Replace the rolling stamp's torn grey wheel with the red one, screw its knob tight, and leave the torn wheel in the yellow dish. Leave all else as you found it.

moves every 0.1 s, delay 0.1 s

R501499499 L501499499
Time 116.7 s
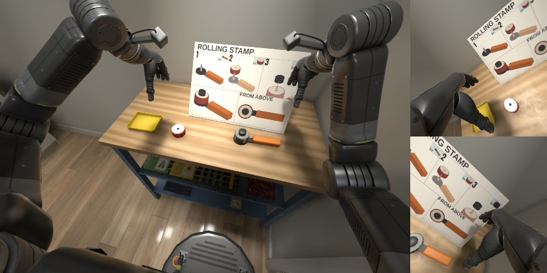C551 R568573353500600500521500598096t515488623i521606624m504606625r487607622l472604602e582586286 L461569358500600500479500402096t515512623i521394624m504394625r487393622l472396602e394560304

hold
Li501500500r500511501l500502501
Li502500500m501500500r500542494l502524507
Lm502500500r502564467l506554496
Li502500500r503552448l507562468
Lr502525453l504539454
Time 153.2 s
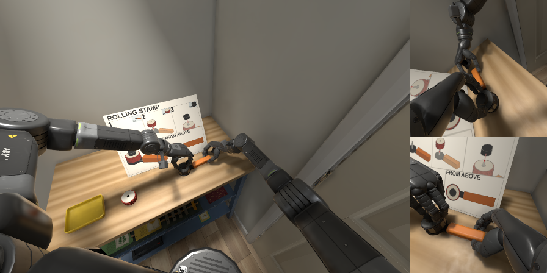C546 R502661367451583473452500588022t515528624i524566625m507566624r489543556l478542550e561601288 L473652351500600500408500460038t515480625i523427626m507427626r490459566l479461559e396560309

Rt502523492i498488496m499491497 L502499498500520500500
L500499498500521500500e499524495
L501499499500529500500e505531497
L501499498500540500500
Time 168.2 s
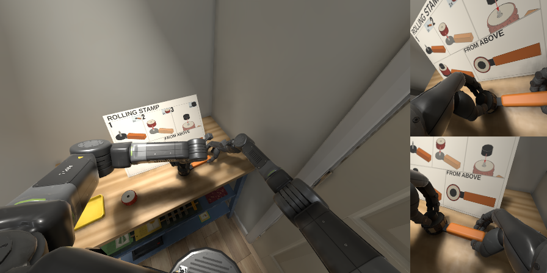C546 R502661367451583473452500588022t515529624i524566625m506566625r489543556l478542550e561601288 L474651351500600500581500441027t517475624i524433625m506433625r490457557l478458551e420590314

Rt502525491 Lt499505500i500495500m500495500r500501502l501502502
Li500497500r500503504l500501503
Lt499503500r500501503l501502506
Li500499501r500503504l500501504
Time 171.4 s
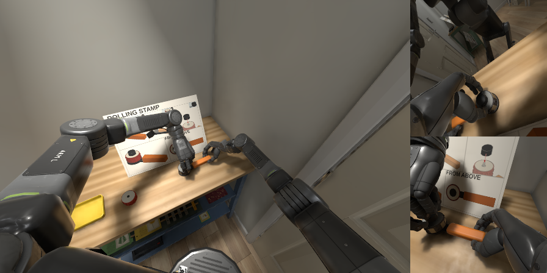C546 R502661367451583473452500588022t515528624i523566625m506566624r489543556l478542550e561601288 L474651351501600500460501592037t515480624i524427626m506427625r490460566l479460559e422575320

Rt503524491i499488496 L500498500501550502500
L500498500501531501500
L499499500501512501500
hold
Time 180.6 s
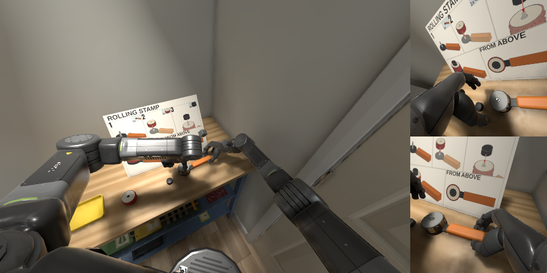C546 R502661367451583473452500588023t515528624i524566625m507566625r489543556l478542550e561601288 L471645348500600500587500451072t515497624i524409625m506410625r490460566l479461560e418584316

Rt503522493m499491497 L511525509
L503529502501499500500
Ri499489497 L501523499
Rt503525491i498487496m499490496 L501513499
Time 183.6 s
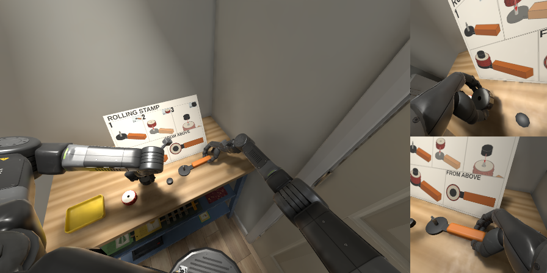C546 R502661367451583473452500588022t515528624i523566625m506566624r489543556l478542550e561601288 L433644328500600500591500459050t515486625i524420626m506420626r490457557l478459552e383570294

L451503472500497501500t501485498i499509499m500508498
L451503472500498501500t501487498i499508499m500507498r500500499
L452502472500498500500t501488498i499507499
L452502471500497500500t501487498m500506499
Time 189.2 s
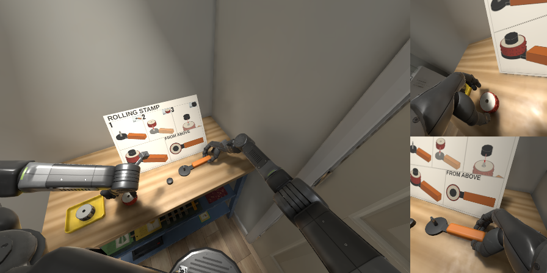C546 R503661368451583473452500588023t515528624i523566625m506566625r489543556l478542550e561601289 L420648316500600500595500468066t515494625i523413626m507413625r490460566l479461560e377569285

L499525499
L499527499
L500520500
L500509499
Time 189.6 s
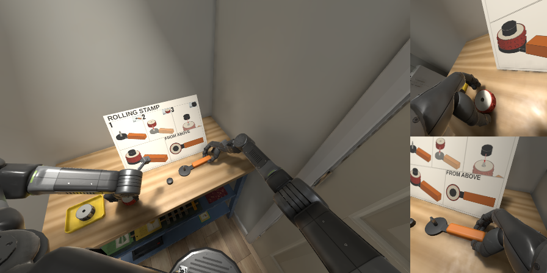C546 R503661368451583473452500588023t515528624i523566625m507566625r489543556l478542550e561601288 L420656316500600500595500468071t515497625i523410626m507410625r490460566l479461560e379572287

Rt502520493
hold
hold
Rt503522493i499489497m499491497 Lt500495500i500505500m500506500
Ri499489496m499490496 Lt500490500i500510500m500511500
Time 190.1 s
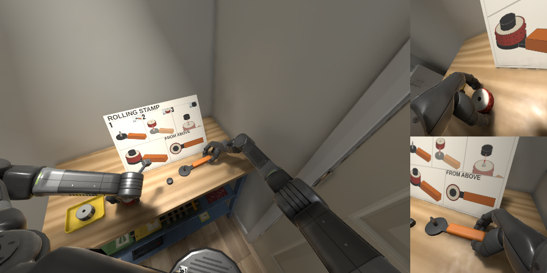C546 R503661368451583473452500588023t515528624i523566625m507566625r489543556l478542550e561601289 L419659316500600500595500468071t515497625i523410626m507410625r490460566l479461560e379573287

Rt503523492 Lt500489500i500511500m500511500
Lt500495500i500502500m500502500
Lt501479497i499509499m499509498r500500498l500500498
Rt503525491i498488496m499489496 Lt503460489i499518497m499518494r500500497
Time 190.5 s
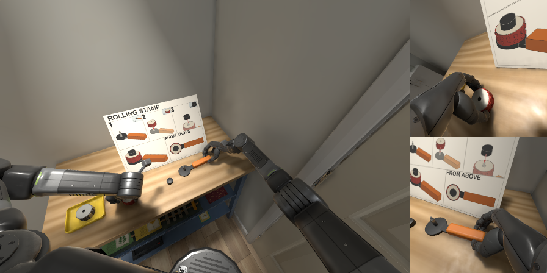C546 R503661367451583473452500588022t515528624i524566625m506566625r489543556l478542550e561601288 L419659316500600500595500468054t515488625i523420626m507420626r490460566l479461560e379573287

Ri498487496 Lt505450481i498526494m499526491l501500497
Rt503527490i498486496m499488496 Lt504458485i498523495m500523492r500500497l501499497
Rt504531488i498484495m500486495 L501493499t503462488i498522496m500522494r500500497
Rt505534485i498482494m500484494 L501483499t502470492i499518497m500518496l501500498
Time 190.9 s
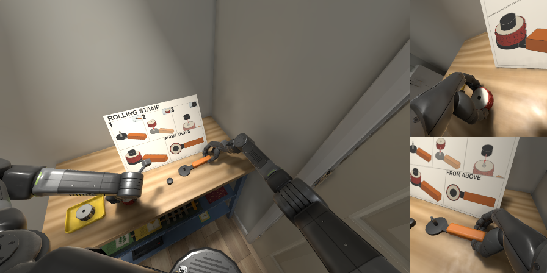C546 R503661367451583473452500588022t515529624i523566625m506566625r489543556l478542550e561601289 L419659316500600500595500468049t515484624i524420625m506420625r490460562l479460556e379573287

Rt505535484m500484493 L504472501t502478495i499514498m500514497r500500497l500500498
Rt504528489i498485495m499487495 L510462505500501500500t501486498i499509499m500510498l500500498
Rt502521493i499489497m499491497 L520466511500502500500t501489499i499507500m500508499r500499497l500500498e506493512
Rt502520494 L533482520500503500500t501492499i499505499m500506499l500499498
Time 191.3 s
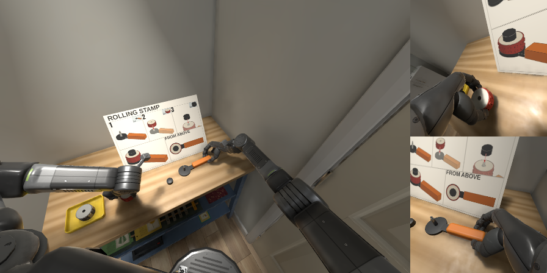C546 R503661367451583473452500588022t515529624i523566625m507566625r489543556l478542550e561601289 L422647318500600500594500467050t515486624i524420625m507421625r490460559l479460554e379570288

Rt502519494i499490497m499492497 L542496526500503500500t501493500i499504500m500505500
Rt502518494 L546500528500503500500t501493500i499503500m500504500r500498500
Ri499491497m499493497 L545500527500504500500t501489499i499504500m500506499
Rt502520493i499490497m500492497 L545499527500504500500t501484498i499507499m500508498e538510532
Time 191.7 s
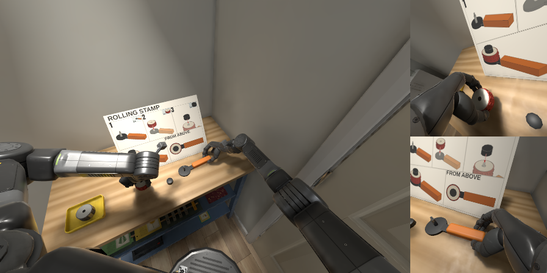C546 R502661367451583473452500588023t515528624i524566625m506566625r489543556l478542550e561601288 L436645327500600500593500463052t515488625i524421626m507421626r490459557l478459552e388575299

Rt503527490i498487496m500488496 L544500526500503500500t501481498i499508499m499509498r499499499e539508529
Rt503528490i498486496 L545500527500503500500i499509499l500499499e540507526
Rt503526491i498487496m499489496 L544499526501504500500t501483498i499508499m500509498e540506522
L544499526501504500500t501485498i499507499m500508498r500500499e541505520
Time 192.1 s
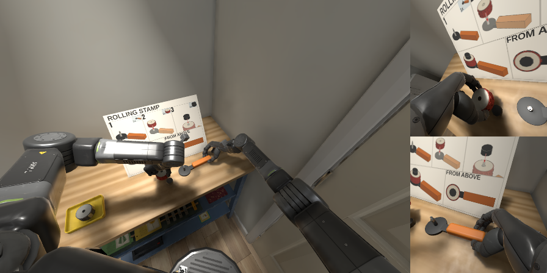C546 R503661367451583473452500588022t515529624i524566625m507566625r489543556l478542550e561601288 L455645339500600499591500459050t515486625i523421626m506421626r490457557l478459552e405579311

Rt503524491i498488496 L540499524501503500500t501486498e538505516
Rt503523492m499490496 L534499520500503499500t500487498i500506499m500507498e532503512
L522499513t500487498e521499508
Rt503527490i499486496m499488496 L510499505e510501503
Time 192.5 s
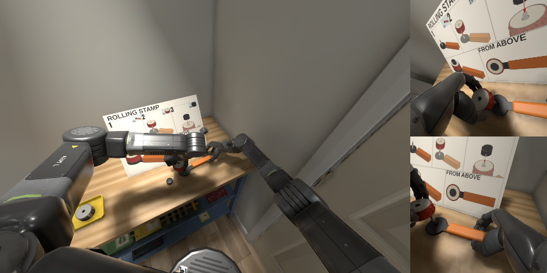C546 R502661367451583473452500588022t515529624i523566625m506566625r489543556l478542550e560601288 L471646349500600500589500454051t515487625i523421625m506422625r490457556l478458551e420580318

Rt504530488i499485495m499487495 L503499500501500500500t501484498i499507499e503501501
Rt504531488i498484495m500486495 Lt501483498m500508499
Rt503528489i498486495m500488495
hold
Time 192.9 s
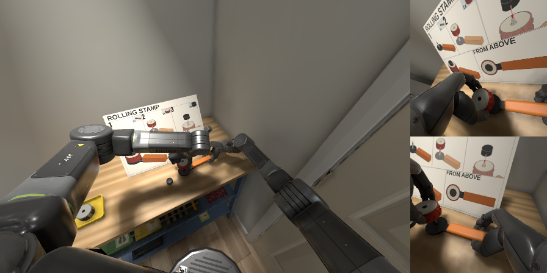C546 R502661367451583473452500588022t515529624i523566625m506566625r489543556l478542550e561601288 L474645351500600500589500454051t515487624i524421625m506422625r490457556l478458551e423580319

Rt503521493i499489497m499491497 Lt501484498m500508498
Rt502519494i499490497m499492497
Lt501485498m500507498
Rt502519494 L500500499t501486498
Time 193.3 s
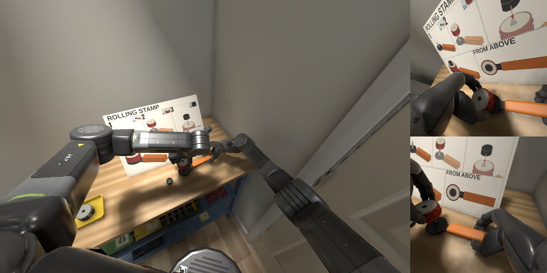C546 R502661367451583473452500588022t515528624i524566625m506566625r489543556l478542550e561601288 L474645351500600500589500454051t515487624i524421625m506422625r490457556l478458551e423580319

L500502499
L500505499t501485498
Rt503522493i499489497m499491497 L500506498t501484498
Rt503523492 L501505498m500508498
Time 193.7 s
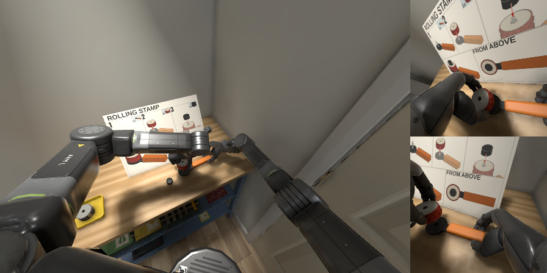C546 R502661367451583473452500588023t515528624i524566625m506566624r489543556l478542550e561601288 L473647351500600500589500454051t515487624i524421625m506422625r490457556l478458551e423581319

Rt503525491i498487496m499489496 L501505499
Rt503529489i498485495m500488495 L501505499
Rt504531487i498484494m500486494 L500504499
Rt504533486i498483494 L500502499
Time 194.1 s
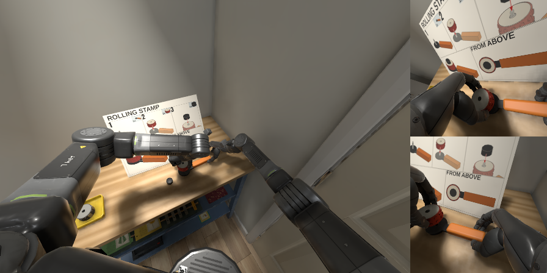C546 R502661367451583473452500588022t515529624i524566625m506566624r489543556l478542550e561601288 L473650351500600500589500454051t515487624i524421625m506422625r490457556l478458551e423582318

Rt503526490i498487496m499489496
Rt502522493i498489497m499491497 L501499499
Rt502521493 L501499499
Rt502520493i499489497m499492497
Rt502519494i499490497 L501502499
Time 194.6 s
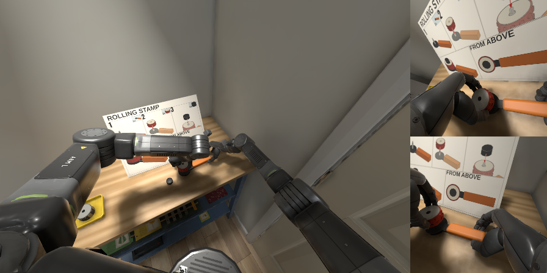C546 R502661367451583473452500588022t515529624i523566625m506566625r489543556l478542550e561601288 L473651351500600500589500454051t515487624i524421625m506422625r490457556l478458551e423583318

L501506499
Rt502520494 L501510499
Rt503523492i498488496m500490497 L501511499
Rt503528490i498486496m500488496 L500511499
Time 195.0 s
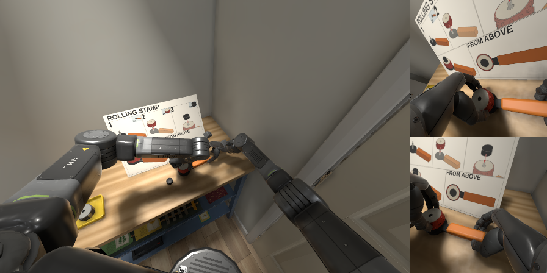C546 R502661367451583473452500588023t515528624i523566625m506566624r489543556l478542550e561601288 L473655351500600500589500454051t515487624i524421625m506422625r490457556l478458551e424585318

Rt504532487i498484495m500486495 L500509499
Rt503525491i499487496m499490496 L501506499
Rt503523492i499488496
hold
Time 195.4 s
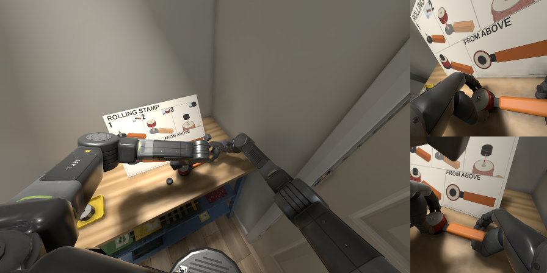C546 R502661367451583473452500588022t515529624i524566625m506566625r489543556l478542550e561601288 L473657351500600500589500454050t515487624i524421625m506422625r490457556l478458551e425586318

Rt502522493i498489497m500491497
Rt502521493 Lt501483498
Rm500492497 Lt500491499i499504500m500504499
Rt502520493 Lt501500500i500500501m500501500
Lt500501500i500499500m500499500
Lt500502500i500499500m500499500
Rt502522493m499491497 L501501498t500502500i500498499m500498500
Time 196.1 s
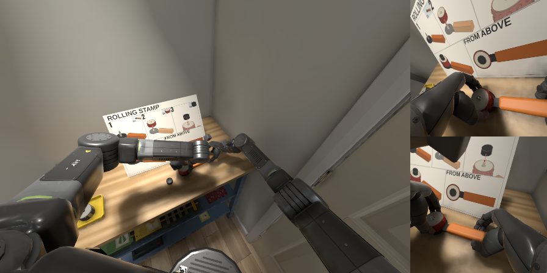C546 R502661367451583473452500588023t515528624i523566625m506566624r489543556l478542550e561601288 L473657351500600500589500454054t515489624i523420625m506420625r490457556l478458551e425586318

Lt500503500i500497500m500497500
Rt503523492i499488496 Lt500504500i500495500m500493500r500501502l501502502
Lm500495500r500502506l501502503
Li500497500r500501505l501502506
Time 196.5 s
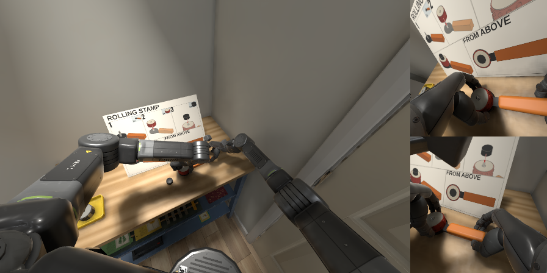C546 R502661367451583473452500588022t515528624i523566625m506566625r489543556l478542550e561601288 L473658351500600500589500454063t515492624i523415625m506414625r490459558l479460553e425586317

Lr500501503l500500504
L500494499r500500502l500500502
L500485499r500500502l500500502
Rt503525491i499487496m500490496 L496476496500501500500r500500502l501501503e492486503
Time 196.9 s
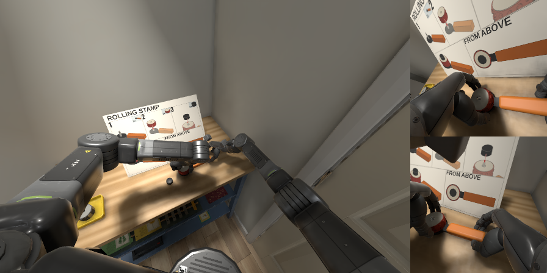C546 R502661367451583473452500588022t515528624i523566625m506566625r489543556l478542550e561601288 L473656351500600500589500454064t515493624i523414625m506414625r490459563l478460557e424585317

Rt503524492i499488496m500490497 L490472489500503500500t500499500r500500502
Rt503525491i498487496 L480480480500506500500r500500502
Rt502523492i498488496 L473495471500508500500
Rm499491497 L471504470500508500500r500500501
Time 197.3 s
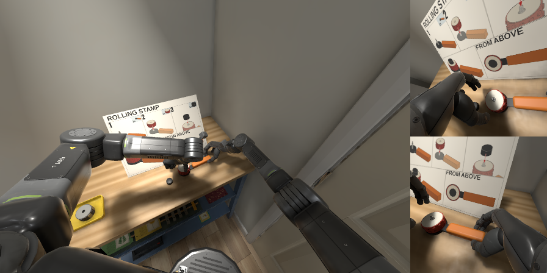C546 R502661367451583473452500588022t515528624i523566625m507566625r489543556l478542550e560601288 L466648344500600500585500447064t515493624i523414625m506414625r490459565l479461559e413581315

Ri499489497 L476506475500507500500r500501501
Rt503524492i499488497 L485504483500505501500
Rt503522493i499489497 L494501492
Rt503525491i498487496m500490496
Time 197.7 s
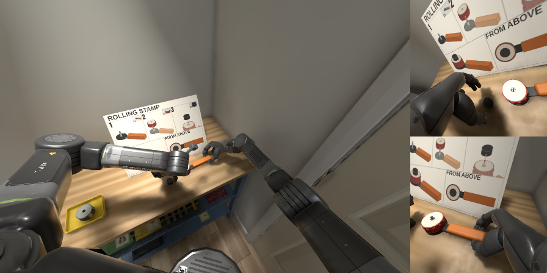C546 R502661367451583473452500588022t515528624i524566625m506566625r489543556l478542550e561601288 L459651336500600500581500441064t515493624i523414625m506414625r490460566l479461560e405581311

Rt502521493i498489496m500491497
Rm500492497
hold
Ri499489497
Rt503523492i499488497m499491497
Rt503524492m499490497
Ri499488496 L501507499t500494500i500506500m500505500
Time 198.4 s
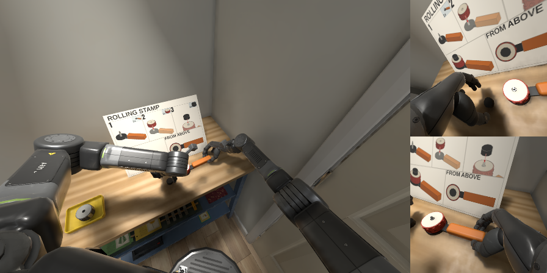C546 R502661367451583473452500588022t515528624i523566625m506566625r489543556l478542550e561601288 L458650337500600500581500441064t515493624i523414625m506414625r490460566l479461560e405581311

Rt503523492 L501521498t500489500i500511500m500511500e504506500
L500527498t501487500i500506500m500506500r500500499l500499499
Rt502522493m500491497 L500523498t500499500i500501500m500501500r500499500l500499500
L500514499t500498500i500502500m500503500
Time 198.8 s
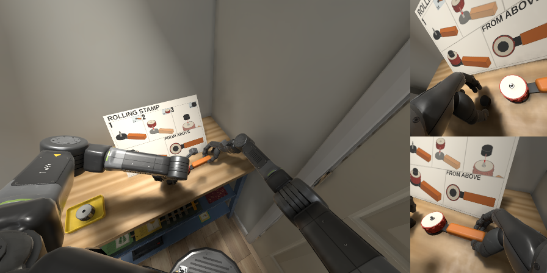C546 R502661367451583473452500588022t515528624i524566625m506566625r489543556l478542550e561601288 L458659336500600500581500441045t515482624i523422625m506422625r490460566l479461559e407584310

Rt503524492 L501506499t501486497i499509499m500509498r500500499l500500499
Rt502522493i498489497 Lt500499500i500502500m500502500r500501500l500501500
Lt501493499i500504500m500504500
Lt499507501i501497500m500497501r500500501l500500501
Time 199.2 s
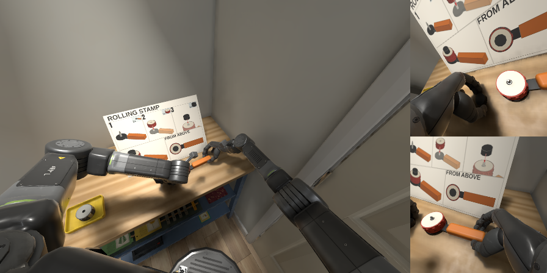C546 R502661367451583473452500588022t515528624i524566625m507566625r489543556l478542550e561601288 L459662336500600500581500441035t515476623i523426625m506426624r490460565l479461559e408585310

Lt500498501i500505501m500505501
Rt502521493m499492497 Lt500498501
Li500506500
Lt500495500i500507500m500506500
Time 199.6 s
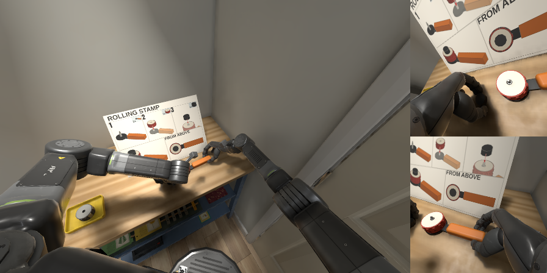C546 R502661367451583473452500588022t515528624i523566625m506566625r489543556l478542550e561601288 L458662336500600500581500441031t515476625i523430626m506430626r490460566l478461560e408585310

Lt500496499i500504499m500503499
Rt503522493m500491497 Lt501480494i499511497m500510496r500500498l501500498
Lt503466486i498517494m499515493r500500497
Lt504465485i498519493m499516493l501500497
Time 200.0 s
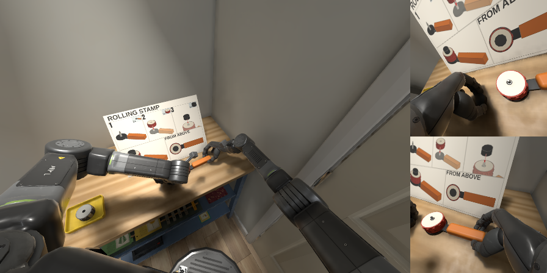C546 R502661367451583473452500588022t515528624i523566625m506566625r489543556l478542550e561601288 L458662336500600500581500441022t515471624i524434625m506434624r490460565l479461559e408585310

L500493499i497520493m499517493r500500497
L500483499r500500497l501500497
L502470500t504471488i497517494m500515494
L505459502t503476491i498514496m501512496r500500497l500500498e496482506
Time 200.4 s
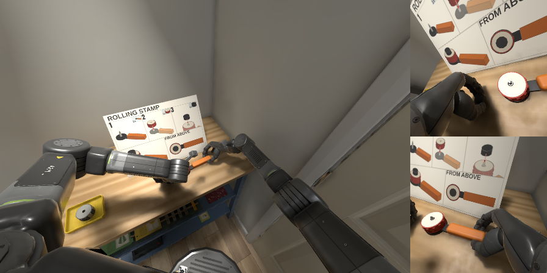C546 R502661367451583473452500588022t515528624i523566625m507566625r489543556l478542550e561601288 L458658336500600500581500441020t515469623i524435625m505435624r490460562l479461556e406583310

L513461511t503480493i498512496m501510496l500500498e506483511
L525474523t502484495i498510497m501508497r500499497l500500498e522490516
L533489530t502487497i498509498m501507498l500499498
L535497531t501489497i498508498m501505498r500499498
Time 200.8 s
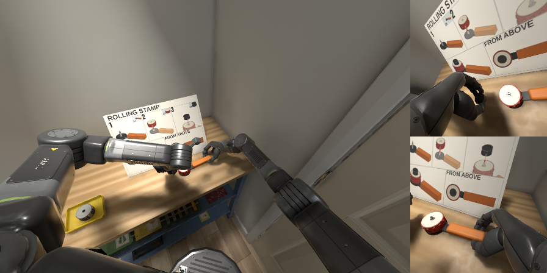C546 R502661367451583473452500588022t515528624i523566625m507566625r489543556l478542550e561601288 L465644343500600500581500441021t515470624i525435625m506434625r490460559l479461553e414578316

L526505522t501490497i498507498l500499499
L513511511t501491498i498506498m500504499r499499499l500499499
L503512502t501490498i498507498
Lt502484495i498509497m500507497r500499499l500499499
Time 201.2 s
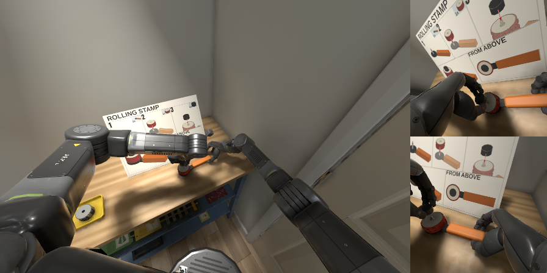C546 R502661367451583473452500588022t515528624i523566625m507566625r489543556l478542550e560601288 L474648351499600500581500441022t515472624i524435625m506434625r490459557l478459552e421581318

Lt502481494i498510497m500508497r500499499
L501499499t502482494
Lt502481494i498511497r500499499
Lm500508497
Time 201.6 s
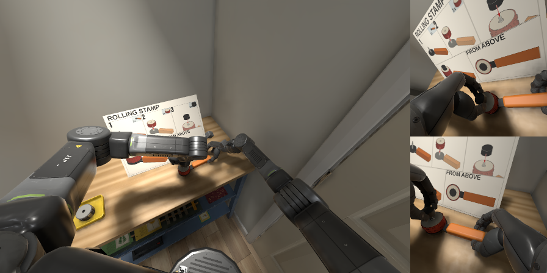C546 R502661367451583473452500588022t515528624i523566625m507566625r489543556l478542550e561601288 L474649351500600500581500441021t515471624i524435625m506434625r490458556l478458551e421581318

hold
hold
L501501499
L501504498t502483494
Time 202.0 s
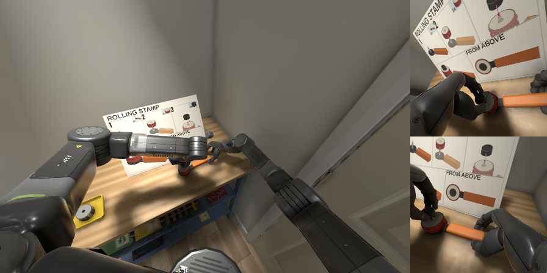C546 R502661367451583473452500588022t515528624i523566625m507566625r489543556l478542550e561601288 L474649351500600500581500441021t515471624i524435625m506434625r490457556l478458551e421581318

L501503498
hold
hold
L501500498t502480494i498512496m500509497
L502501498t502479494i498513496
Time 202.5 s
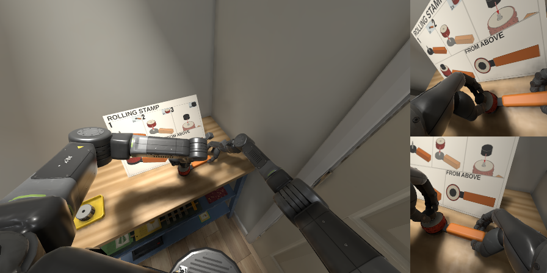C546 R502661367451583473452500588022t515528624i523566625m507566625r489543556l478542550e561601288 L474650351500600500581500441021t516471623i524435625m506434625r490457556l478458551e421582318

L502502498
L501502499
L501503499t502482494i498511496m500508497
L501504498t502485495i498510497m500507498
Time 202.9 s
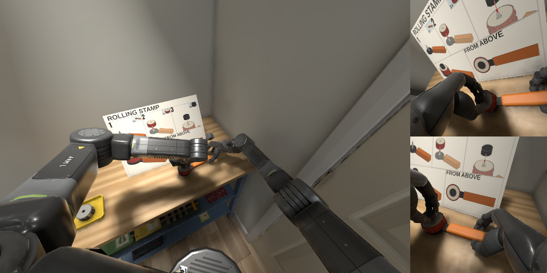C546 R502661367451583473452500588022t515528624i523566625m507566625r489543556l478542550e561601288 L474651351500600500581501441021t516470624i524435625m506434625r490457556l478458551e422582318

L501502498t501486496i498509497m500506498
L501502499
Rt503523492 Lt502484495m500506498
Rt503521493m499491497 Lt502483495i498509498
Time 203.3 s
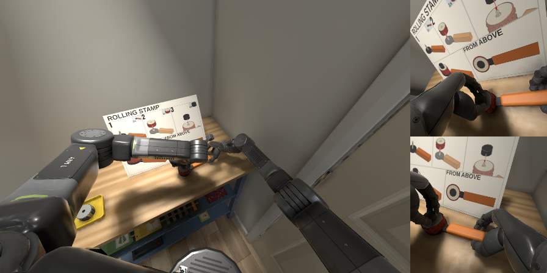C546 R502661367451583473452500588023t515528624i523566625m506566625r489543556l478542550e561601288 L474652351499600501581501441021t515471624i523435625m506435624r490457556l478458551e422583318

Lt502482494i498510497m500507497
Lt502480494i498511497
Rt503526490i499486495m499488495 Lm500508498
Rt504530488i498485495m499487495 Lt503479493i498512497m500508498e498508496
Rt504531487i498484494m499486494 Li498512496m500509497e497519491
Rt503524491i498488496m499490496 Le496525487
Rt504525491i499487496m500489496 Lt503480493i498511496m501508497e497527485
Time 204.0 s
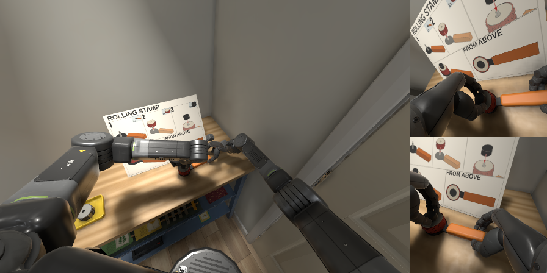C546 R502661367451583473452500588022t515529624i523566625m506566625r489543556l478542550e560601288 L474652351499600501581501441021t515471624i523435625m505435624r490457556l478458551e421586316

Rt504527490i499486496m500488496 Lt502480494i499511497m501507498e499527484
Rt504530488i498484495m500487495 Le501526484
Rt503523492i498488496m499490496 L501501499500502499500t502479493i498511497m500508498e501524484
Rt502519494i498490497m499492497 L500501499500518499500t502481494e486506490
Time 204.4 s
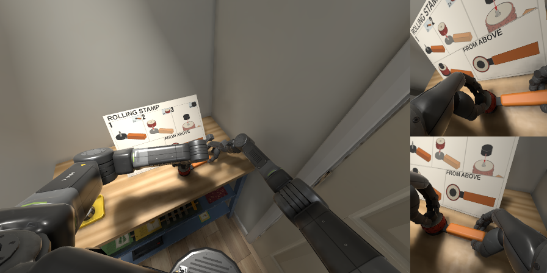C546 R502661367451583473452500588022t515529624i524566625m507566625r489543556l478542550e560601288 L474652351500600500581501441021t515471624i524436625m506435624r490457556l478458551e421599309

Rt503518494i499490497 L500501499500539500500t502483495i498510497m500507498
L500502499500551500500i498509497
L500501499500554500500t502484495m501506498
Rt503522493i499489497m500491497 L500501498500555500500i498508498m501505498
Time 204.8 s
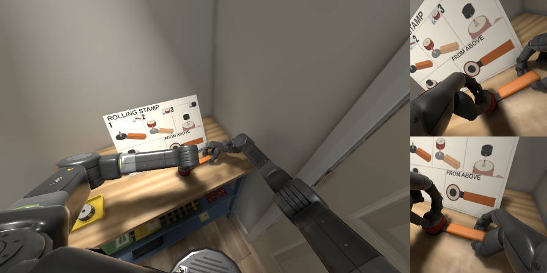C545 R502661368451583473452500588023t515528624i523566625m506566625r489543556l478542550e560601289 L474652351500600500547500412021t515472624i524436625m506435624r490457556l478458551e411595307

Rt503525491i498487496m499489496 L501501498500556500500t502483495
Rt504530488i498485495m499487495 L501501498499554500500t502480493i498510497m500506498
L501501498499552499500t502478493i498511497m500507498
Rt504526491i499487496m500489496 L501501498500546499500m500508498e485473499
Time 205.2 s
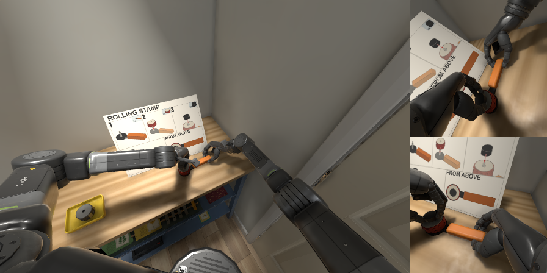C545 R502661368451583473452500588022t514529624i523566625m506566625r489543556l478542550e561601289 L474652351499600500471500404021t516472624i523436625m506435624r490457556l478458551e395585301

Rt504524492m500490497 L501501499500538499500t502477492i499512497
Ri499488496 L501501499500533499500e501474511
Rt504522493m500491497 L501501499500530500500t502479493i498510497m500506498
Rt504524491m499490496 L500501499500528500500t501481494i498508497m500505498
